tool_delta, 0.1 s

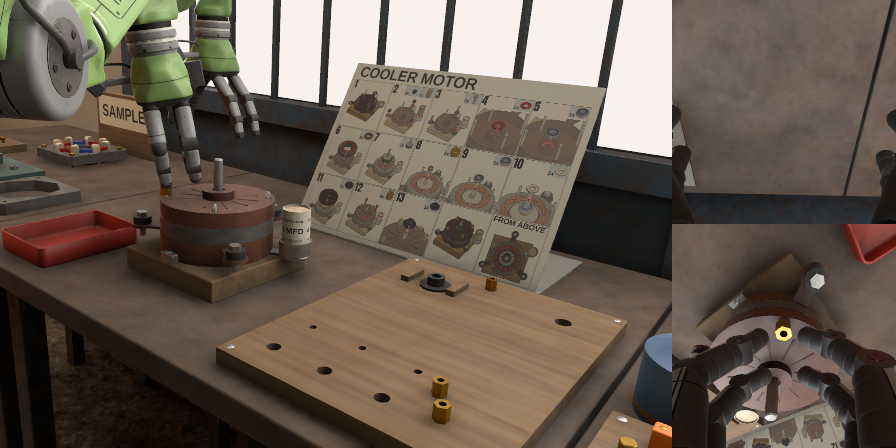R -194 192 802, 16 99 5, -31 0 95, 22, tips 18 -19 146, 18 19 147, -18 19 146, -18 -19 146. L -207 182 1109, 0 100 0, -79 0 62, 126, tips 19 86 139, 18 -86 139, -18 -86 139, -18 87 139. Base. Camera 307, 2 30 95, 100 -6 0

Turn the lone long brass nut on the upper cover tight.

R502508500490500441501t500500500i500500500m500500500r500500500 L500500500t500501500i500499500m500501500r500499500 B500500500
